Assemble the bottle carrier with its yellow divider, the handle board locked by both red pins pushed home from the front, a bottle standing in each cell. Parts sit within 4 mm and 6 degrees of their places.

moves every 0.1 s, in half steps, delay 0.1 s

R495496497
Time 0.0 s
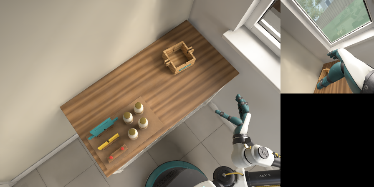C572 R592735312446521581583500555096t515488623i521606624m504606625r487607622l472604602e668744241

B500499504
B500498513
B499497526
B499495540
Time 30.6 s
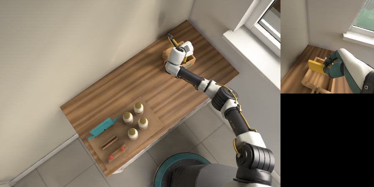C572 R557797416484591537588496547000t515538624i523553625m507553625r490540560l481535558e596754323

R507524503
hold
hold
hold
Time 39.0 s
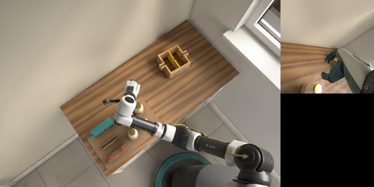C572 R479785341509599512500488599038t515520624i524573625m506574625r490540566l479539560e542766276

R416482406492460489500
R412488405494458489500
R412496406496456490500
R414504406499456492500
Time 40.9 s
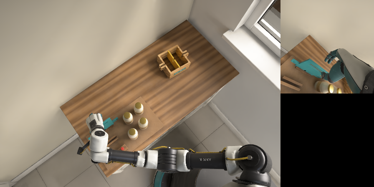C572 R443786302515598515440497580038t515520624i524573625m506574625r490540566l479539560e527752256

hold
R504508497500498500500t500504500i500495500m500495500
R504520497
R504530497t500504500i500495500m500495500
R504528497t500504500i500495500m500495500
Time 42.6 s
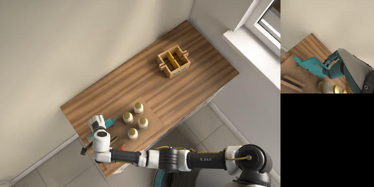C572 R443796302514598515439497579005t515533625i524553626m506553626r490540566l479539559e529755256

Rt504531486i496486493m499488492l501500497
Rt503529487r500500497
Ri496484493m498487493r500500497l501501497
Rm496487493l502498501
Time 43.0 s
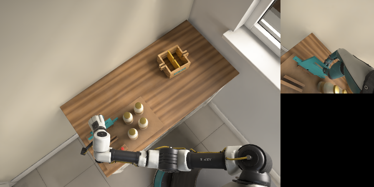C572 R443796302514598515439497579002t515536624i522553625m509553624r491540562l479539557e529755256

hold
Rt505529487
Ri503489496m498487493l501498502
Ri503488495m498489494l501498502
Rt504529487i502488495l502498502
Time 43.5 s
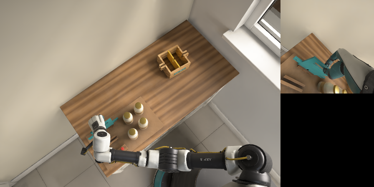C572 R443796302514598515439497579002t515535624i518552625m507553624r491540561l481536558e529755256

hold
hold
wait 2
R502472498
R507448503
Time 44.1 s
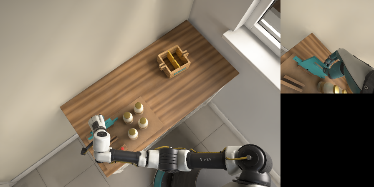C572 R443795302514598515439497579002t516536624i522553626m506553625r491540561l482534560e529755256

R520440525502502502500
R541452554505502503500
R561458579507502505500
R572456594507502505500
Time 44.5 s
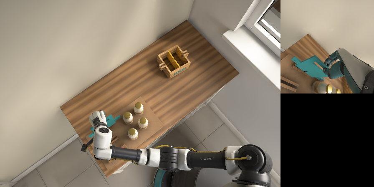C572 R448785310513598517440494580002t516536624i522554626m506553625r491540561l482534560e533760260

R576458597507502505500
R578460597507502505500
R580464595505502507500
R580464597505502507500
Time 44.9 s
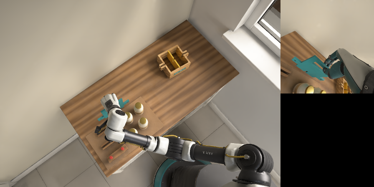C572 R464778331509597521441488580002t516536624i522554626m506553625r491540561l482534560e542767274

R582466594507504507500
R581468592509504507500
R583470592511504506500
R586470594513502504500
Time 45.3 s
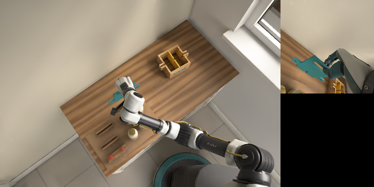C572 R480772351504597526444481580002t516536624i522554626m506553625r491540561l482534560e556770291

R583472588511502502500
R578474583509502503500
R563480567507502503500
R544486548
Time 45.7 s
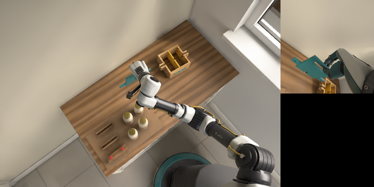C572 R496767370502595532445474580002t516537624i522554626m506553625r491540561l482534560e574767308

R522490521502500502500
R507492505
hold
hold
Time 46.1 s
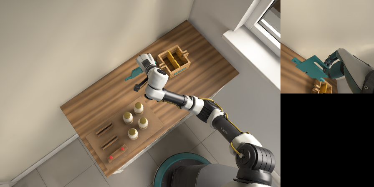C572 R500766375501594534446473579002t516537623i522554626m506553625r491540561l482534560e579765312

R502496498
B497499500
B488496500
B475493500
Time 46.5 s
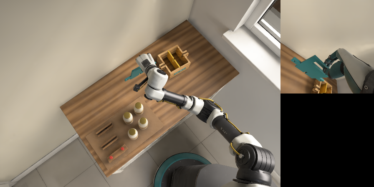C572 R501767375502594534446473579002t516537623i522554626m506553625r491540561l482534560e581765312

B464489500
B459487499
B457487499
B459488500
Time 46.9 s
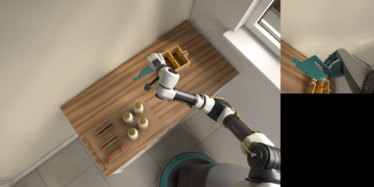C572 R519766377501594534446472580002t516537623i522554626m506553625r491540561l482534560e600765314

B468491500
B479494500
hold
hold
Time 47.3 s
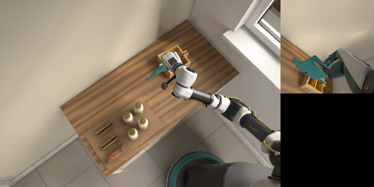C572 R531766377501594534446472579002t516537623i522554626m506553625r491540561l482534560e608765313

hold
hold
hold
hold
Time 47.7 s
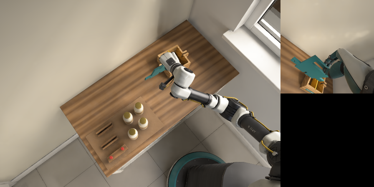C572 R529767377502594534446473579002t516537623i522554626m506553625r491540561l482534560e608765313

hold
hold
hold
R514494514504500501500
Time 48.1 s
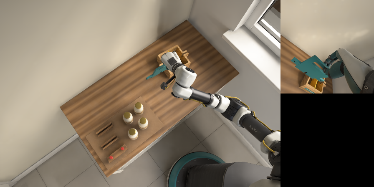C572 R530766377501594534446473579002t516537623i522554626m506553625r491540561l482534560e608765314

R533490531509500503500
R555488552511500504500
R567492564509500507500
R572500574507502505500
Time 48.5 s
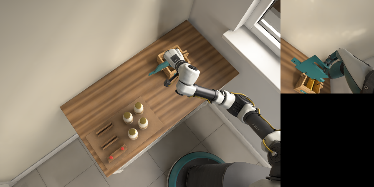C572 R538766385500592539447467578002t516537623i522554626m506554625r491540561l482534560e625757323

R570508574507502503500
R559516566
R542520550
R525528532498500500500
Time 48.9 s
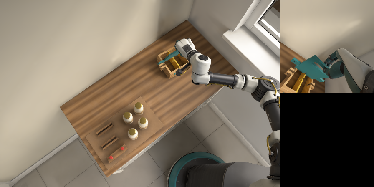C572 R550768399498591542448463577002t516537623i522554626m506554625r491540561l482534560e640740332

R512530514
R507522503
hold
hold
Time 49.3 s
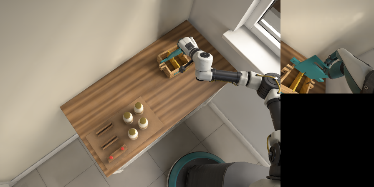C572 R554774404498591541448464578002t516537623i522554626m506554625r491540561l482534560e642737332

hold
R502508498502502500500
R504522497504502501500
R504532497
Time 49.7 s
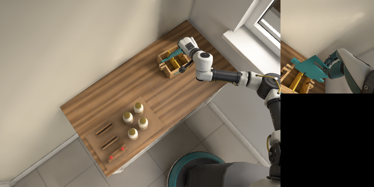C572 R554776404498591542449464578002t516537623i522554626m506554625r491540561l482534560e642741331

R504534497504500501500
R502538498
R499536496
R499524496
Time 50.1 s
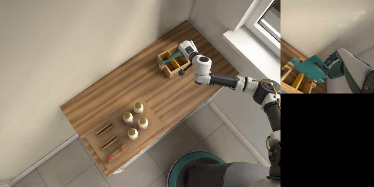C572 R554783404498590543449462577002t516537623i522554626m506554625r491540561l482534560e641747328

R499512496
R501502496
R503500493
R505498493
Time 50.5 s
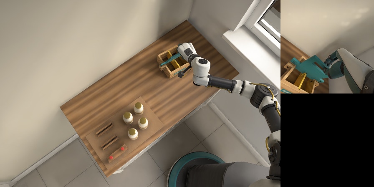C572 R554787404498590544449461577002t516537623i522554626m506554625r491540561l482534560e640752326

R505496491
R505496491
R503496493500500498500
R497496507493502495500
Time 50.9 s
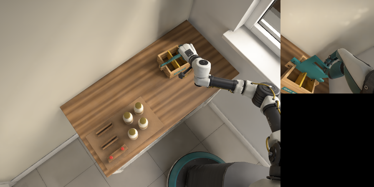C572 R555787403498590544449461577002t516537623i522554626m506554625r491540561l482534560e641750326

R490496516487500492500
R484496525482500491500
R482498525482500489500
R486498514487500494500
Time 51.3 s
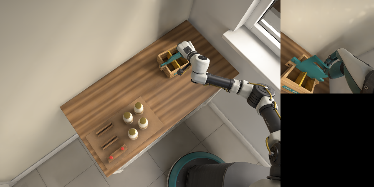C572 R554788406502593536448470580002t516537623i522554626m506554625r491540561l482534560e635753326

R494496503495500497500
hold
R503494495
hold
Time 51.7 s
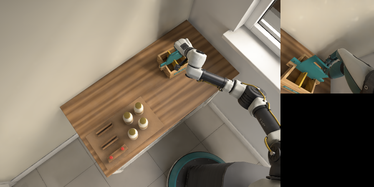C572 R552788408506595531447477581002t516537623i522554626m506554625r491540561l482534560e628754325

R500496502498500498500
R494498511493500495500
R491502518489500494500
R487508518487500492500
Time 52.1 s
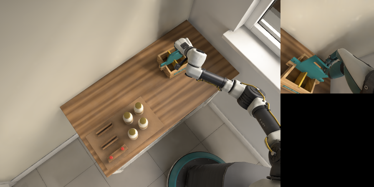C572 R552789409507596528446480582002t516537623i522554626m506554625r491540561l482534560e622755324

R490514512489500494500
R492524503493500497500
R500526498
R504518497500500500500
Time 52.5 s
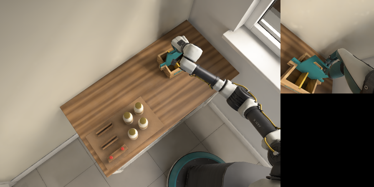C572 R550793412511597521446488583002t516537623i522554626m506554625r491540561l482534560e613755323

R504508497
hold
hold
hold
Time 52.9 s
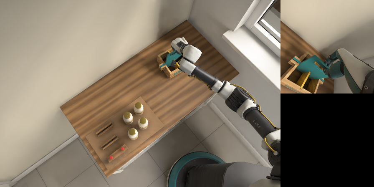C572 R550796412511597521445488583002t516537623i522554626m506554625r491540561l482534560e613756322

Rt501514495i499493498m500494497l500500501
Rt500499500i500499500m500499500l500501500
Rt500498500i500502500m500502500l501500500
Rt500496500i500504500m500504500l501500500
Rt500494500i500513501m500509500r500500501l500501500
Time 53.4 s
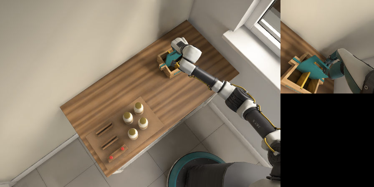C572 R550796412511597521445488583006t516534624i522556626m506555626r491540561l481535560e613756322

Rt499493500i500509499r500500502l499503500
Rt499498501i501505499m500505500l499503500
Ri501499499r499500502l499503500
Rr499500502
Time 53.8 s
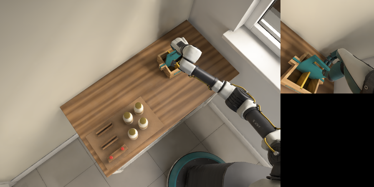C572 R550796412511597521446488583020t515529624i523565626m506563626r491540563l480537559e613756322

hold
Rr500500502l500501500
R501494496r500500502
hold
hold
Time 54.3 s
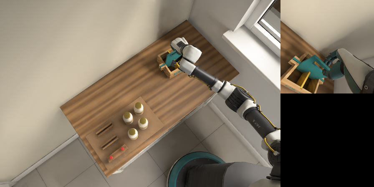C572 R550796412511597521446488583018t515530625i523563626m506563625r490540565l479539560e613756322

hold
R499470496
R497448492500498500500
R477442471502488498500
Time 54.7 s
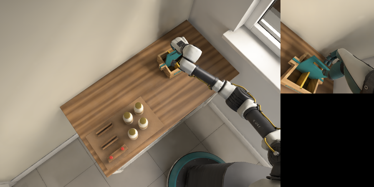C572 R549791412511597521445488583018t515530625i523563626m506563625r490540566l479539560e614755323

R457456444501474496500
R437470421501462494500
R426480404503456491500
R425488396503454491500
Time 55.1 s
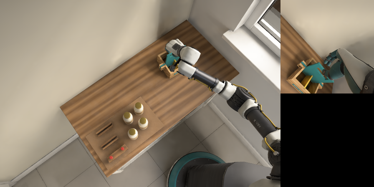C572 R538784397510596525427490567018t515530625i523563626m506563625r490540566l479539560e614757322

R427492396505454493500
R427496396505454493500
R427498394505454495500
R427498394508454497500
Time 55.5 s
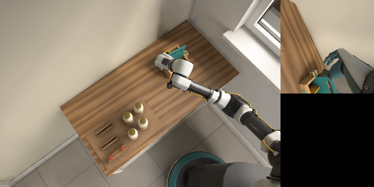C572 R524784379506595531410492543018t515530625i523563626m506563625r490540566l479539560e610762317

R429500396508454497500
R429502396508454497500
R429504396508454499500
R431508394506452499500
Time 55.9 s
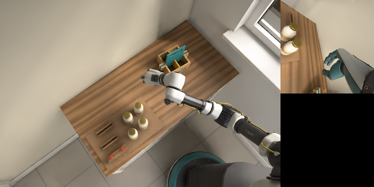C572 R507785355496593538401492507018t515530625i523563626m506563625r490540566l479539560e599770303

R433508393506452499500
R435510393506452499500
R437510395506452501500
R440514392506452499500
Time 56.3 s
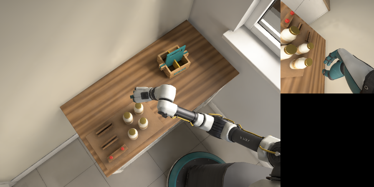C572 R494787336485591538403494477018t515530625i523563626m506563625r490540566l479539560e591773294

R441514394508452499500
R443516394510452498500
R448516401510454496500
R459514419508464497500
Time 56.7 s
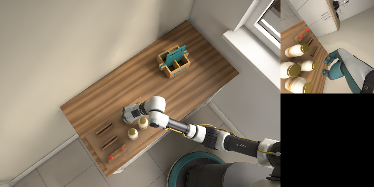C572 R481791314473589537417497445018t515530625i523563626m506563625r490540566l479539560e581773281

R473508442506474499500
R487504468504486499500
R498498486502494500500
hold
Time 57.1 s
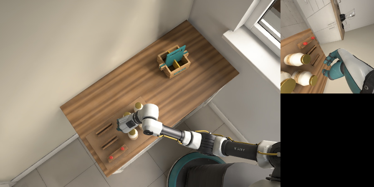C572 R476793304468588535427501432018t515530625i523563626m506563625r490540566l479539560e576771274

hold
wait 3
R502498500
hold
hold
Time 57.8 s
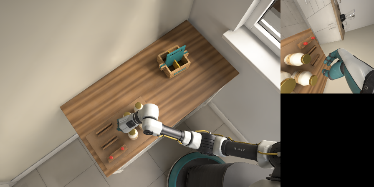C572 R476793304468588535427501432018t515530625i523563626m506563625r490540566l479539560e576771274

hold
Rt500499500i500502500m500499499
Rt500490502i500512502m499492494
Rt500475502i498527502m499482476
Rt500464499i494535499m499483462
Rt501467496i495530496m501491460
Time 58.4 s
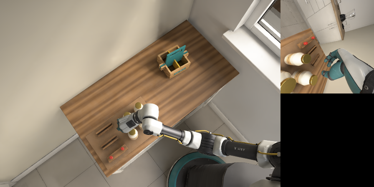C572 R476793304468588535427501432029t515521626i523576628m505554617r490540566l479539560e576771274

Rt500479496i494517496m501497476
hold
Rm500499495
Rt500499500i499500500m500500496
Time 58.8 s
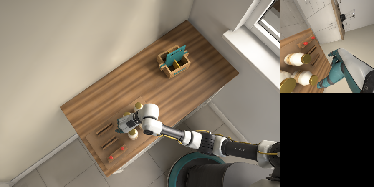C572 R476793304468588535427501432071t515489623i516605624m506544578r490540566l479539560e576771274

hold
hold
R489498480502488502500t500516502i499490502
R475502459504474501500t500512502i499489502
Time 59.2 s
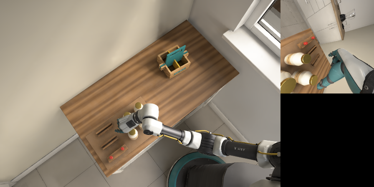C572 R476793304468588535427501431072t515488623i515605624m506544574r490540566l479539560e575771274

R464514437509458503500t500512501i500488501
R460528423511448506500t500509500i500489500
R470548414509446507500t500509499i500490499
R486564413505452505500t500509500i500490500
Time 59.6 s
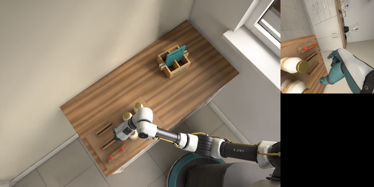C572 R468798291455585529451504413047t515504625i515589626m506544574r490540566l479539560e570767269

R511576425499462506500t500510500i500490500
R527580441497474507500t500504500i500495500
R534570458495482507500t500502500i500496500
R528546473495490507500t500502500
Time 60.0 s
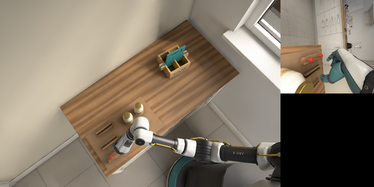C572 R470814276447583517474502404033t515514625i515579625m506544574r490540566l479539560e574771265

R516522487497494505500
Ri500496500
Rt501509499i501489499m500500498r500500498l500500498
Rt500501500i500501500m501500500r500499500l501500500
